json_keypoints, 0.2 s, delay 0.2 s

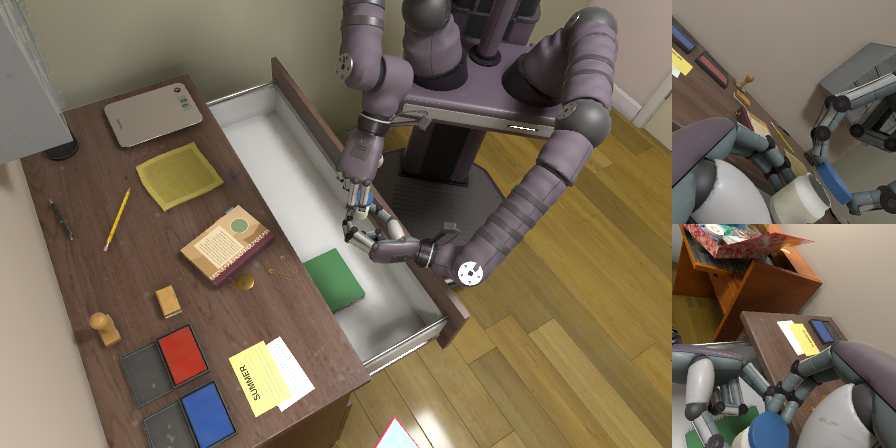R 549 -270 353, 0 0 -100, 98 -21 0, 33, tips 15 14 140, 24 62 140, 7 62 141, -9 37 57, -23 35 52. L 549 -268 295, -71 -71 0, -71 71 0, 33, tips 16 -17 140, 23 -66 140, 7 -66 141, -9 -37 57, -23 -36 52. Camera 1160 -272 1171, -54 -4 -84, -16 98 6
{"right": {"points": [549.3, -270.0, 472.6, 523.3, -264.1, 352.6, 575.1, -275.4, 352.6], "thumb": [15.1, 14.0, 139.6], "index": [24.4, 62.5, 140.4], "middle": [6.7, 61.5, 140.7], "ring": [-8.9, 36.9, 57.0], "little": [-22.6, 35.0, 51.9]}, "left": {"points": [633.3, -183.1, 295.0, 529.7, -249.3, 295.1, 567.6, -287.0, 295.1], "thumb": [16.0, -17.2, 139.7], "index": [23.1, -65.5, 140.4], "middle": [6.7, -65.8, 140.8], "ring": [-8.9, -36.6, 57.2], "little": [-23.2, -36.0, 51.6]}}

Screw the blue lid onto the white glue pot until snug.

{"right": {"points": [549.2, -271.8, 467.9, 530.5, -267.5, 348.0, 567.7, -275.6, 347.9], "thumb": [16.2, 33.6, 136.7], "index": [22.7, 53.1, 137.5], "middle": [6.3, 50.7, 136.5], "ring": [-8.9, 36.9, 56.9], "little": [-22.5, 34.6, 52.4]}, "left": {"points": [633.2, -183.0, 295.0, 535.0, -254.5, 295.2, 562.2, -281.6, 295.2], "thumb": [17.8, -44.1, 132.7], "index": [21.1, -49.6, 135.4], "middle": [6.3, -54.5, 137.1]}}
